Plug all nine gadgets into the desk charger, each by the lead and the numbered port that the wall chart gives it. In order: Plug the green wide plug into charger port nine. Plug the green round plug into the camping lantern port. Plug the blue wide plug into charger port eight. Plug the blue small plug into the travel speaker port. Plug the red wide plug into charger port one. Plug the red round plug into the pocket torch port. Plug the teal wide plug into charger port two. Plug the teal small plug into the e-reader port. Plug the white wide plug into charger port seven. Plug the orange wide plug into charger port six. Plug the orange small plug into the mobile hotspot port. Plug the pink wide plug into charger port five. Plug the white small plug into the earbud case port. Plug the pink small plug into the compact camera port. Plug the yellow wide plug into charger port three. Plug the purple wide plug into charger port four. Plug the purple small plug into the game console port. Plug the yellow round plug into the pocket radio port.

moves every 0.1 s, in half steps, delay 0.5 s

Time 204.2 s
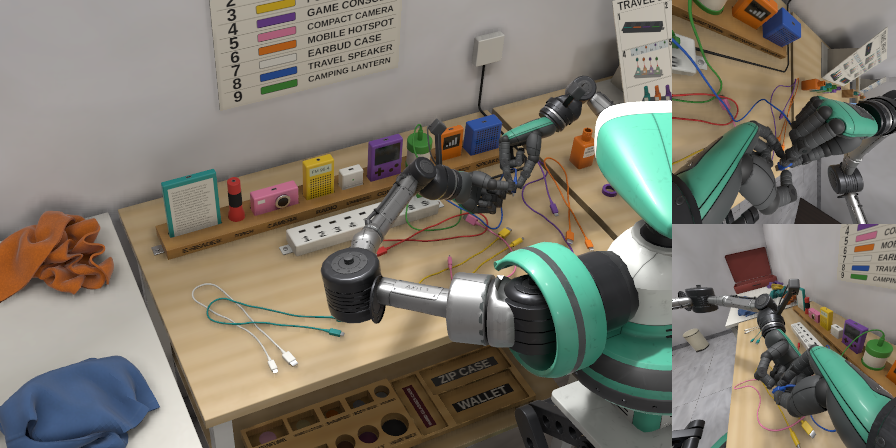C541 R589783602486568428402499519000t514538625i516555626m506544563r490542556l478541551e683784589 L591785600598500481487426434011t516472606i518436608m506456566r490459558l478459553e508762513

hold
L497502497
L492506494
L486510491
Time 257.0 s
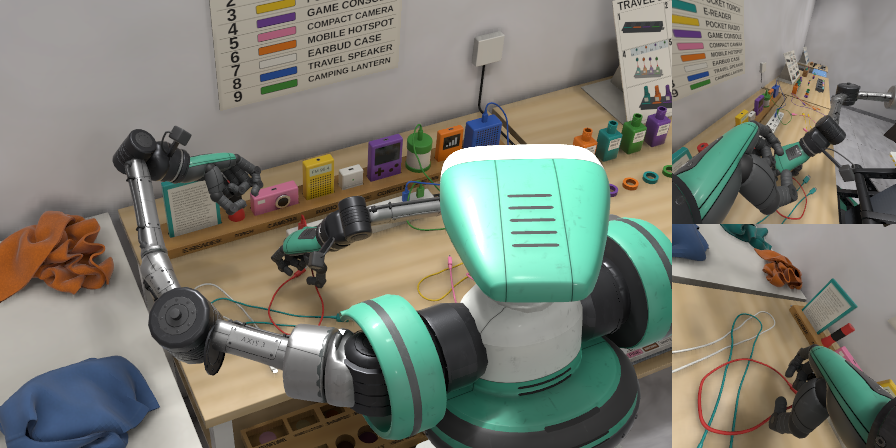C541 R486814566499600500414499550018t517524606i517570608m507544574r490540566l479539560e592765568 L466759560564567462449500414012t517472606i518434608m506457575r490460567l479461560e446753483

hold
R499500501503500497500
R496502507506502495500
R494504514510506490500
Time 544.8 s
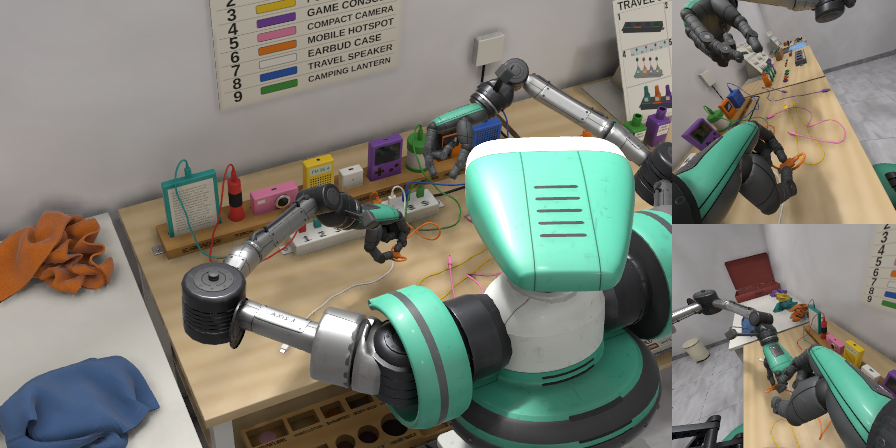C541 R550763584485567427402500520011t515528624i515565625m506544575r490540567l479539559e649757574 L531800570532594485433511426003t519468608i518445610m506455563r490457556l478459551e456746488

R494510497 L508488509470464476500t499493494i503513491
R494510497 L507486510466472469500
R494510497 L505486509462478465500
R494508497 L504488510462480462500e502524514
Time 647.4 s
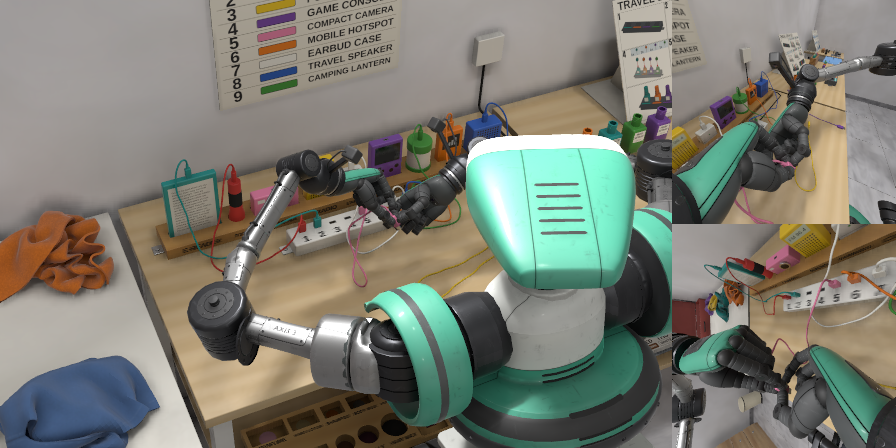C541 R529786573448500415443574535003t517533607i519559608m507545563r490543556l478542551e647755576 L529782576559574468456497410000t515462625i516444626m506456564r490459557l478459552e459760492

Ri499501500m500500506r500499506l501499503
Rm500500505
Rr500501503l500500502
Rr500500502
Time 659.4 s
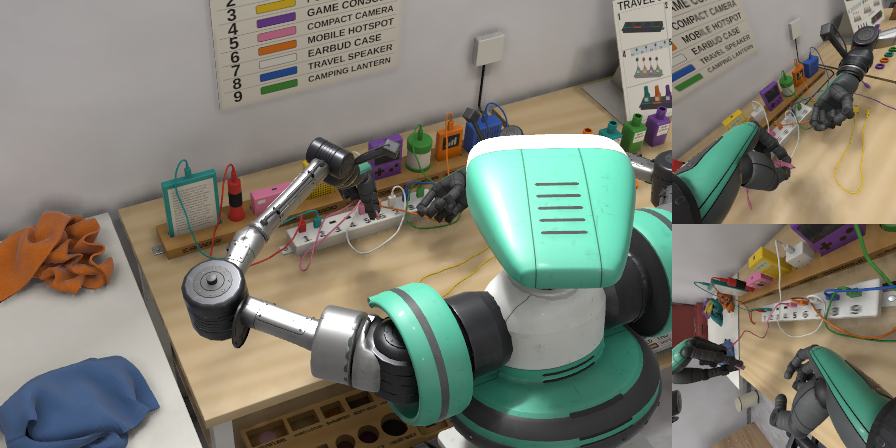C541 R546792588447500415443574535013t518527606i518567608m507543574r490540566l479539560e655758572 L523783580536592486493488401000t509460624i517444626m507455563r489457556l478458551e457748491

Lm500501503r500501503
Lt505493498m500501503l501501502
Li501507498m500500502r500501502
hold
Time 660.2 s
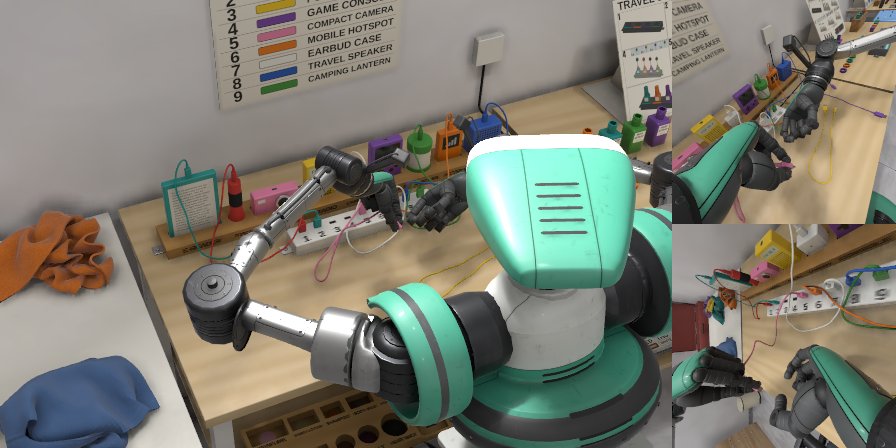C541 R542791582447500415443574535013t518527606i518567608m507543574r490540566l479539560e654759572 L531784575540589480480487403000t510461625i516443627m507456566r490458559l479459553e457750491

hold
R496498493
R492498488
R484496480
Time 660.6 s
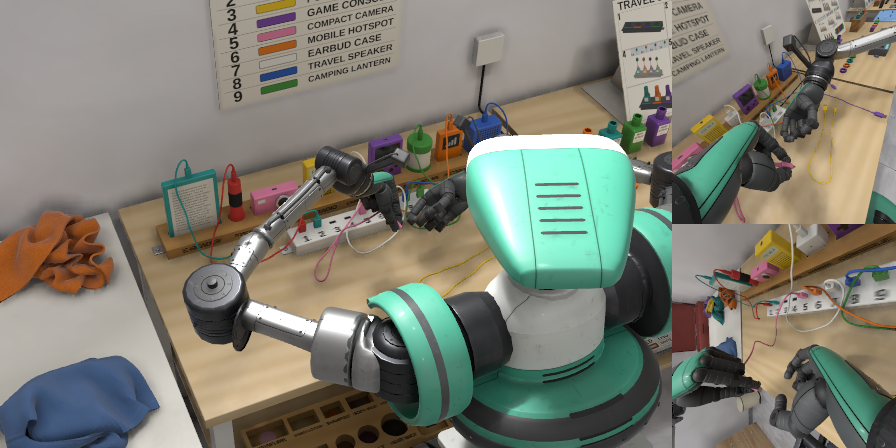C541 R542791582447500415443574535013t518527606i518567608m507543574r490540566l479539560e654759572 L531784575540589480480487403000t511461624i516443627m507456567r490459560l479460554e457750491

R478494474
R471492469
R469490469
R471490472
R477490478
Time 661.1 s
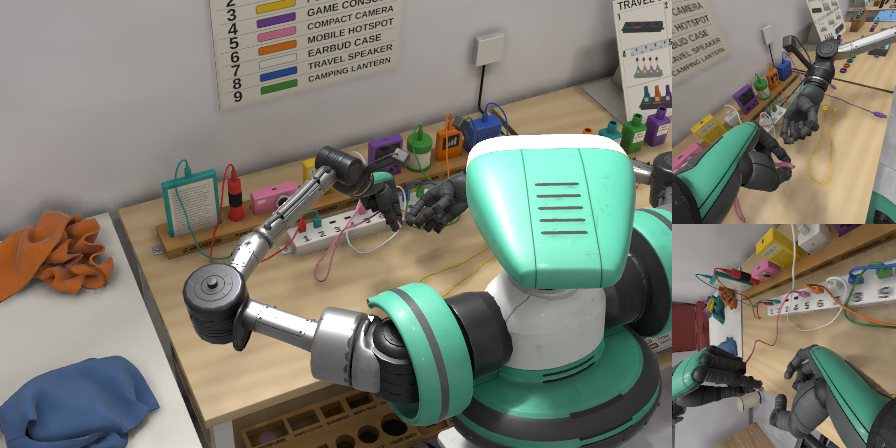C541 R541791581447500415443574535013t518527606i518567608m507543574r490540566l479539560e654759572 L531784575540589480480487403000t511461624i516443627m507456567r490459560l479460554e457750491

R485492487
R490496493
R496498498
hold
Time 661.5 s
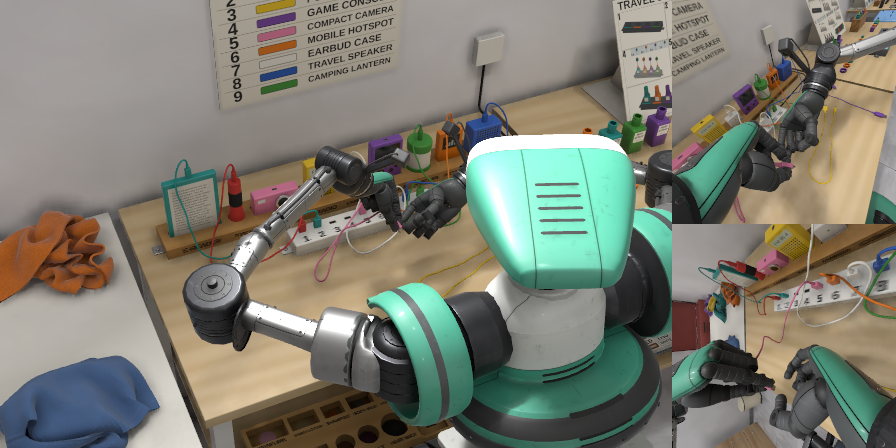C541 R535789575447500415443574535013t518527606i518567608m507543574r490540566l479539560e652759573 L531784575540589480480487403000t511461624i516443627m507456567r490459560l479460554e457750491

hold
hold
hold
R499498499501500499500
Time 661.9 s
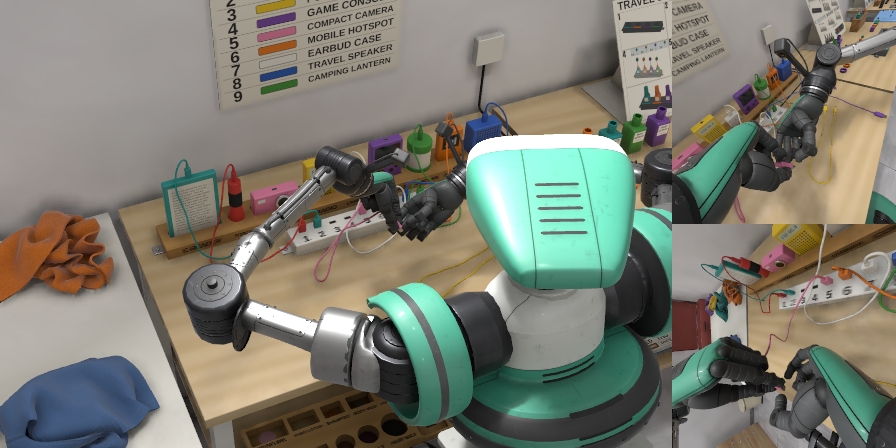C541 R532788572447500415443574535013t518527606i518567608m507543574r490540566l479539560e651759574 L531784575540589480480487403000t511461624i516443627m507456567r490459560l479460554e457750491

R496496498503500497500
R493494498506500497500
R492494500507502496500
R492494500507502496500
R493496498506502497500
R496498498503500497500
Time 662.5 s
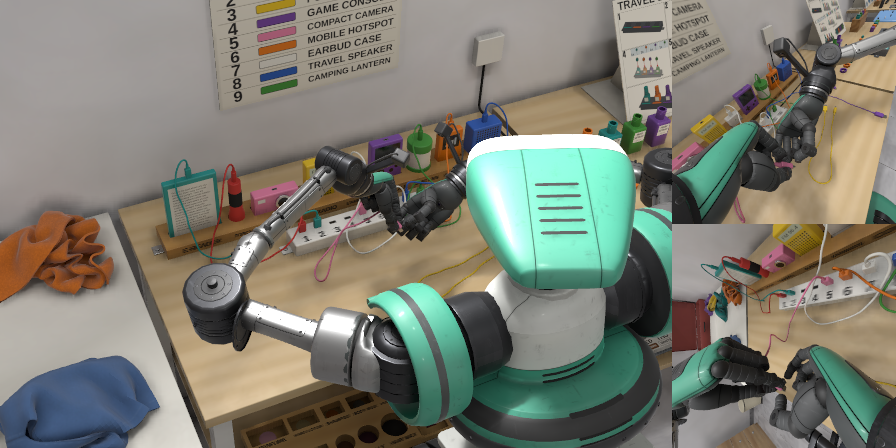C541 R532788572447500415443574536013t518527606i518567608m507543574r490540566l479539560e651759574 L531784575540589480480487403000t511461624i516443627m507456567r490459560l479460554e457750491

hold
hold
hold
hold
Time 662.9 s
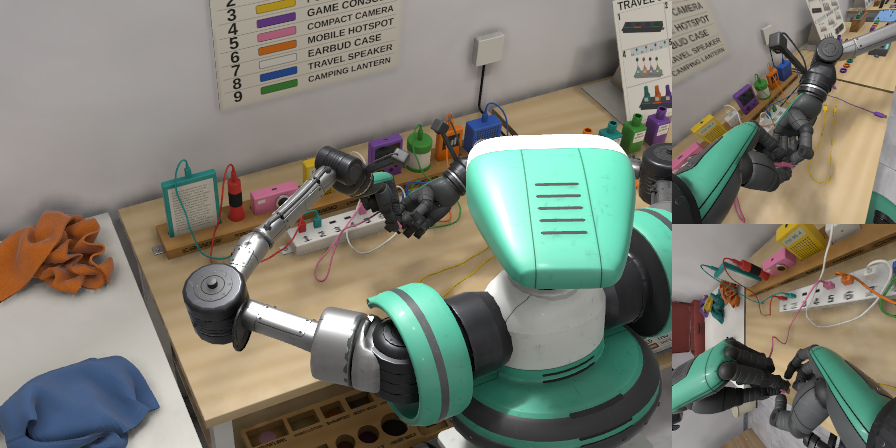C541 R530787572447505416445574540013t518527606i518567608m507543574r490540566l479539560e650757575 L531784575540589480480487403000t511461624i516443627m507456567r490459560l479460554e457750491

R501498499501500501500t500505500i500495500
R500500500503498503500
R500500500i500495500
Ri501494500
Rt500501500
Rt500502500i501494500
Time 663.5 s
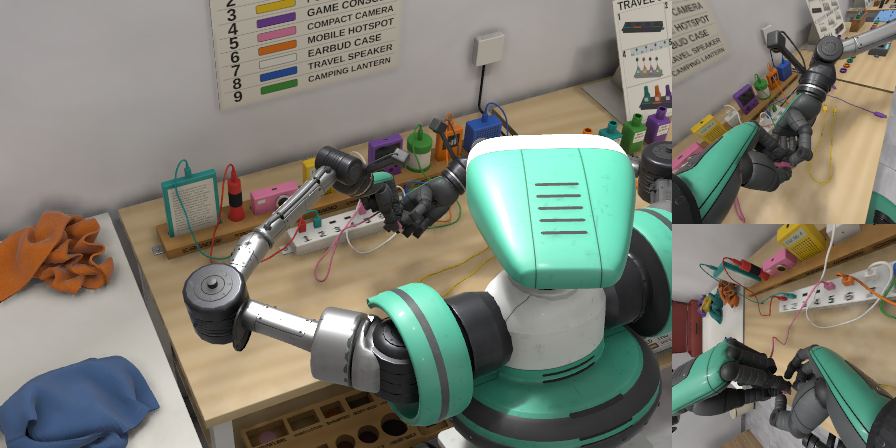C541 R530787572447507416446574540013t518527606i518567608m507543574r490540566l479539560e649756575 L531784575540589480480487403000t511461624i516443627m507456567r490459560l479460554e457750491

Rt500503500i500500499
Rt500504500
Rt500504500
Rt500501498i500494498l500500499
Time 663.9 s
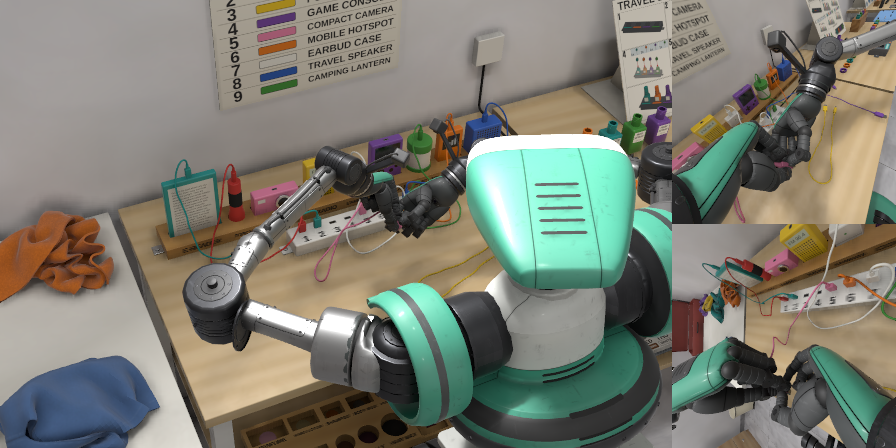C541 R530787572447507415445573540004t518532607i518560609m507543574r490540566l479539560e649756575 L531784575540589480480487403000t511461624i516443627m507456567r490459560l479460554e457750491

Rt501504496i502490496m500500497r500500497l500500498
Rt501507495i502488495l501500497
Ri502490495m500500497r500500497
Rt501510495m500500497r500500497l501501497 Lt501495499i501505499l500500501
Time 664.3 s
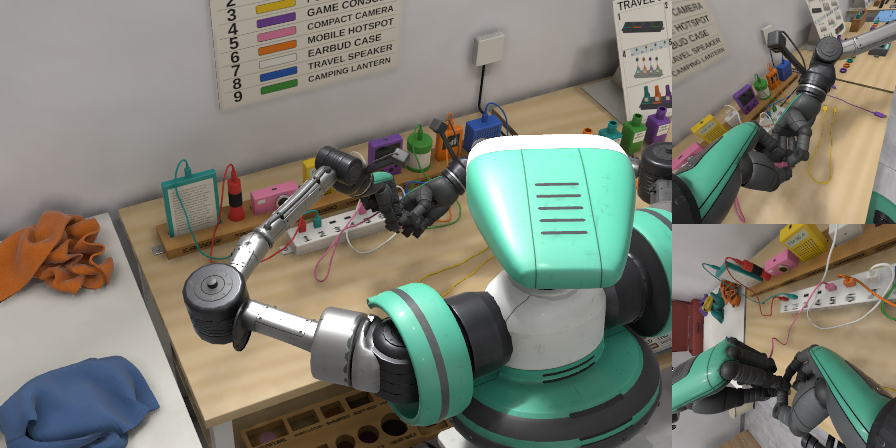C541 R530787572447507415445573540002t517535607i518560608m507543574r490540566l479539560e649756575 L531784575540589480480487403000t511461624i516443627m507456567r490459560l479460554e457750491

Rm500500497 Lt500499500i500501500l500500501
Rm500500497r500500497l500500498 Lt500501500i500499500l500500499
Rm500500497r500500497l500500498 Lt500501500l500500499
Lt500502500i499497500
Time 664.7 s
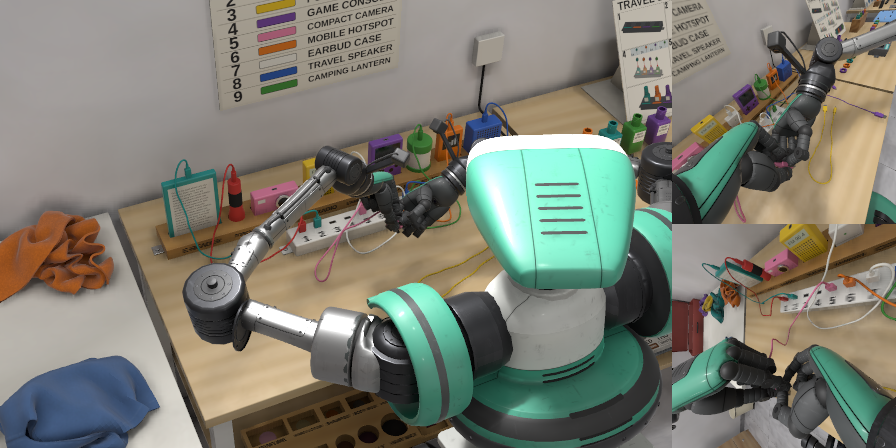C541 R530787572447507415445573540002t518534606i518557608m507543571r490540563l479539557e649756575 L531784575540589480480487403000t511461625i516443627m507456567r490459560l479460554e457750491

Rm500500497r499501498l500501498 Lt500502500i499497500
Lt501506499i499492499m500500502r500500502l501500502
Lt503508499i499489498m500501504r500501503l501501504
Rm500501499r500501499l500501499 Li499489498m499501506r500502503
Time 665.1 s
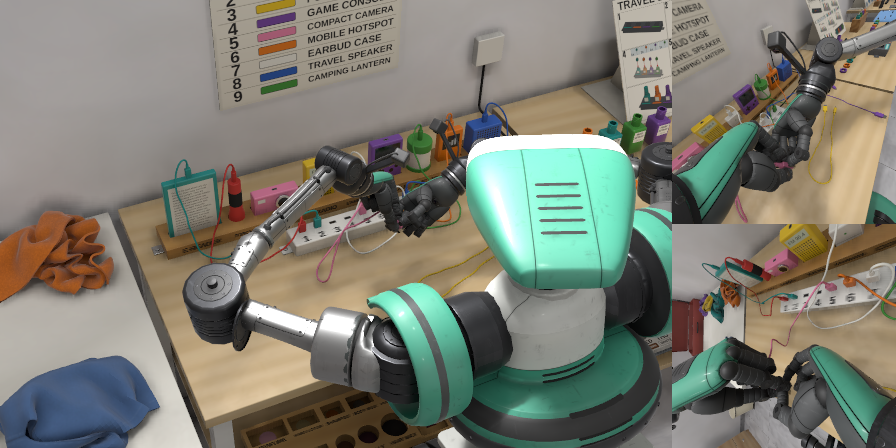C541 R530787572447507415445573540002t517534606i519557608m507543567r491540560l479540554e649756575 L531784575540589480480487403000t511463625i516443627m507456567r490459560l478460554e457750491

Lt502503500m499501505r500501503l500501503
Li500501500m499500504
Rm500501499r500501499 Lt501500500i500504501m500499504r500500502l500500502
Lm500499504r500500502
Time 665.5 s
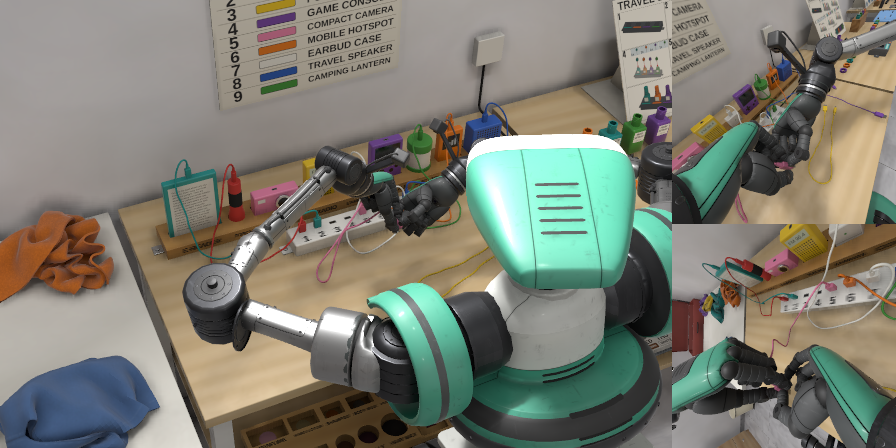C541 R530787572447507415445573540002t517534606i519557608m507543564r490541558l479541552e649756575 L531784575540589480480487403005t512467624i515439626m507456568r490459561l478460555e457750491

hold
hold
hold
L499500499502504496500m500499501
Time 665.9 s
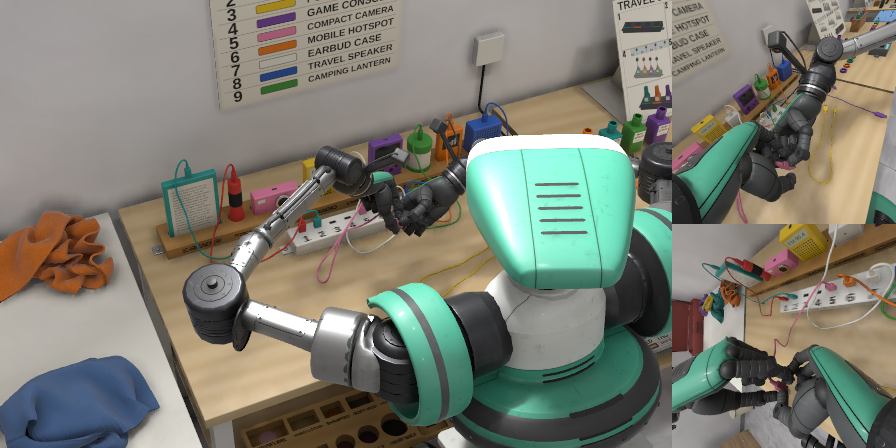C541 R530787572447507415445573540002t517534606i519557608m507544563r490542557l478541551e649756575 L531784575540589480480487403012t514472624i515431625m506457573r490460565l478461558e457750491

L497500500502508490500
L496502501502514482500m500499500
L494502503501520475500
L491500505504526466500m500500499
L491500505504530461500
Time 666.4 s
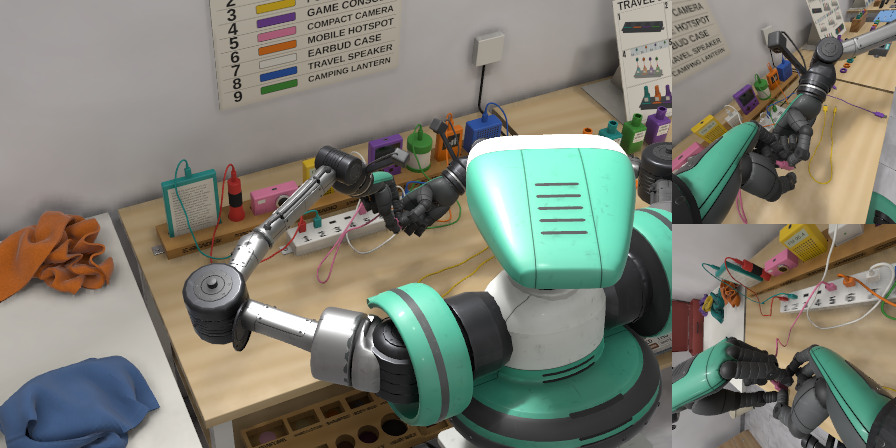C541 R530787572447507415445573540002t517534606i519557608m507545563r490542556l478541551e649756575 L531784575540590480480487403011t515471624i515434625m506457576r490460566l478461560e457750491

L494502505504528463500
L496502504503524468500
L497500503502518476500
L497500503502512485500
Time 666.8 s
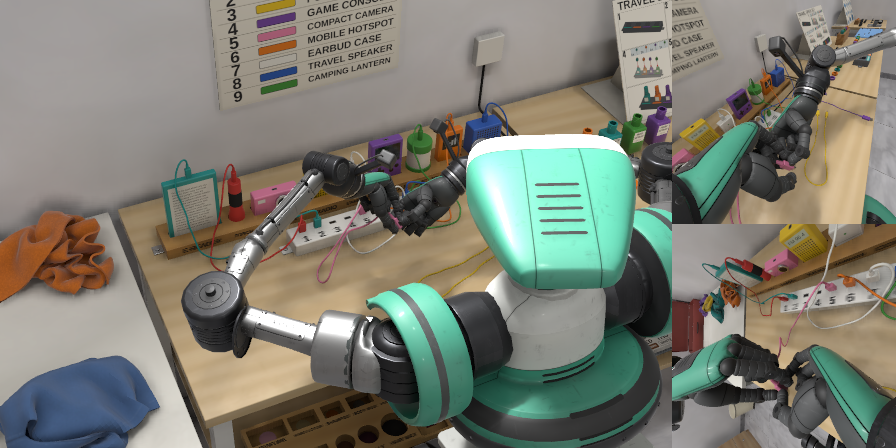C541 R530787572447507415445573540002t518534606i519557608m507545563r490542556l478541551e649756575 L530783575548585477470491405011t515472624i515434625m506456576r490460566l478461560e457754490

hold
L500500500500502497500
hold
hold
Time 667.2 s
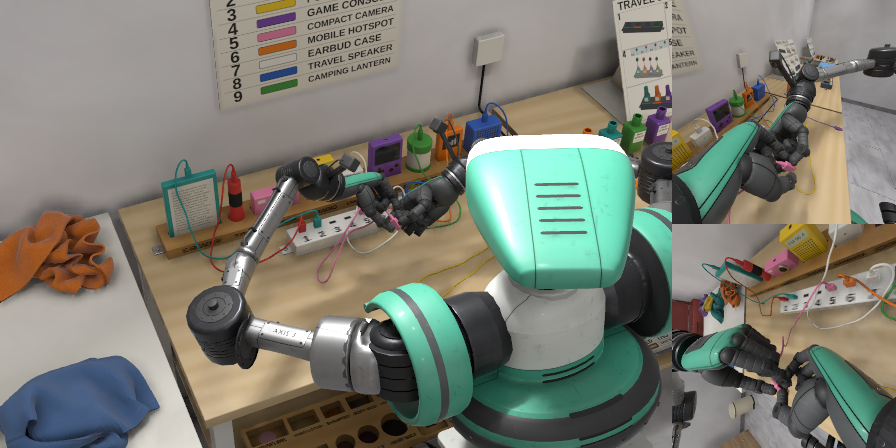C541 R530787572447507415445573540002t518534606i519557608m507545563r490542556l478541551e649756575 L529783576562572469452503412011t515472624i515435625m506456575r490460566l478461560e459762491

hold
L500500497494494503500t500498500i500502500
L500498494491490505500t500496500i500505500
hold
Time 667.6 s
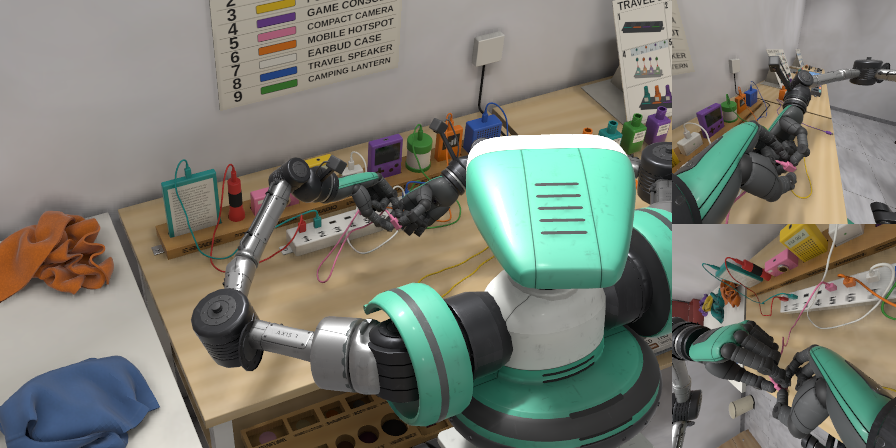C541 R530787572447507415445573540002t518534606i519557608m507545563r490542556l478541551e649756575 L529783576565568466448508415011t515472624i515435625m506456575r490460566l478461560e460765492

Lt500497500i500505500
Lt500497500i500505500
Lt500497500i501506500
L500500500t500497501i501506500
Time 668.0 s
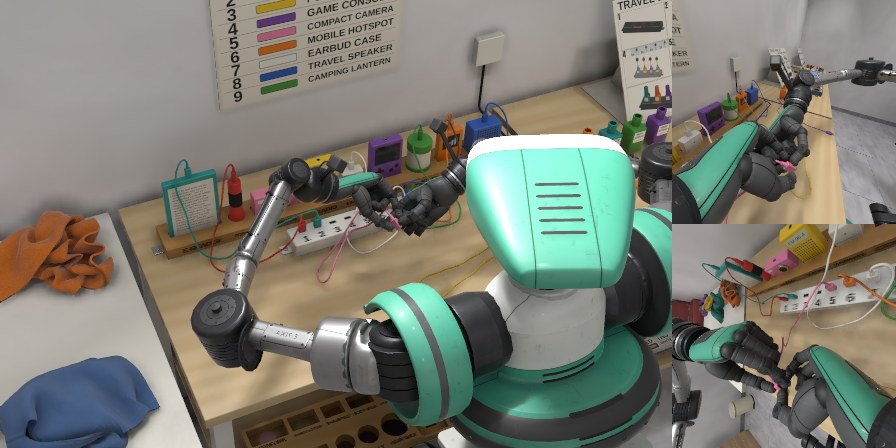C541 R530787572447507415445573540002t518534606i519557608m507545563r490542556l478541551e649756575 L529783576565567466450505414010t515471624i515436625m506456575r490460566l478461560e460765492

Lt500497500i501507499
Lt500496500i500502499
Lt500494500
Lt500496499i501507498m500500499r500499499
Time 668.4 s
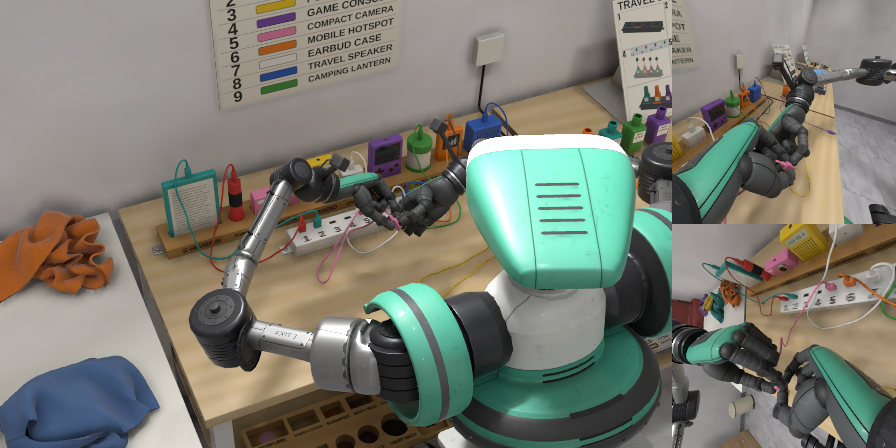C541 R530787572447507415445573540002t518534606i519557608m507545563r490542556l478541551e649756575 L529783575565568466451503413003t515466624i516441626m506456575r490460566l478461560e459764491

Lt501492497i502513497m500500497r500499498l501499498
Lt501491496i502514496r500500497
Lt501492497m500500497r500500497l501500497
Lt501491497i502513496m500500497r500500497l500500498
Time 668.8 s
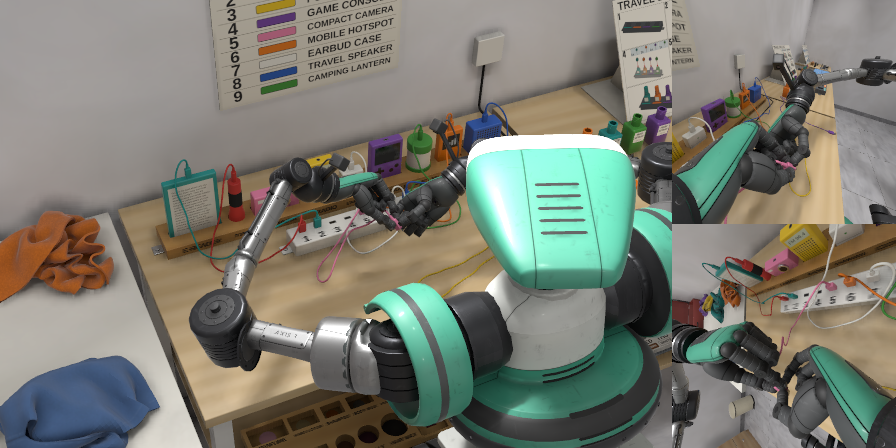C541 R530787572447507415445573540002t518534606i519557608m507545563r490542556l478541551e649756575 L529783575565568466451503413000t515464625i516443626m506456575r490460566l478461560e459764491

Rt501507496i500494497 Lt501489497i502514496m500500497r500500497l500500498
Rt500502499i500499499 Lm500500497r500500497l501500498
Rt500499500i500501500 Lm500500497l501499498
Rt500498500i500502500 Li502513495m500500497r500499497l500499498
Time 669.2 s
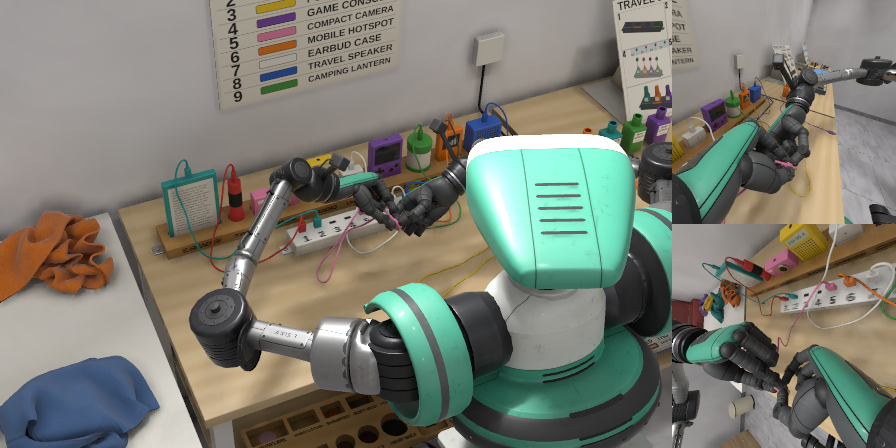C541 R530787572447507415445573540002t518534606i519557608m507545563r490542556l478541551e649756575 L529783575565568466451503413000t515463624i516444626m506456572r490460564l479460558e459764491

Rt500497500i500503500 Lt501490497i502510497m500500497l500500498
Rt500497500i500503500 Lt501493498i501507498m500499498l500499498
Rt501494501i500506500m500499503r500499502l500499501 Lm500499500r500499500l500499500
Rt500496500i499505500m500499507r500497503l500499504 L500500500500498500500m500500502r500499501l500500501
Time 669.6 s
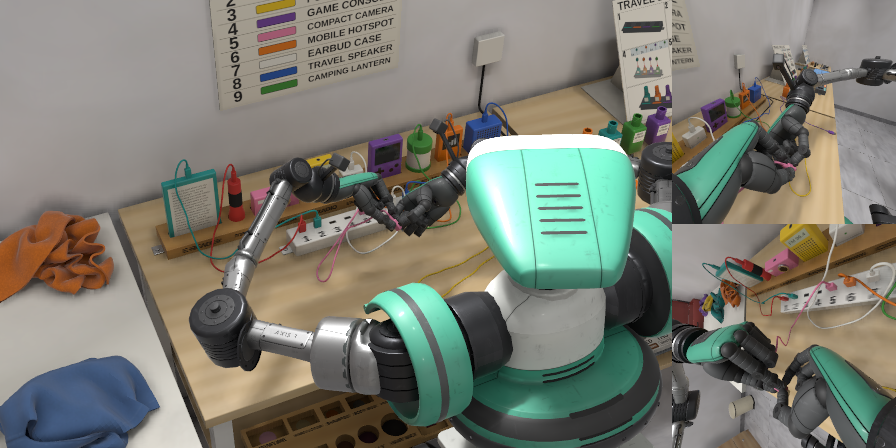C541 R530787572447507415445573541002t517534607i519557608m507545563r490542556l478541551e649756575 L529783575565568466451503413000t515464625i516446626m506456568r490460560l479460555e459764491

Rt500499500m500498507r500499506l500499503
Rt500502499m500500506r500499504l501499505 Lm500501502r500500501l501501501
Rm500500505l501499504
Rr500500502l501499504
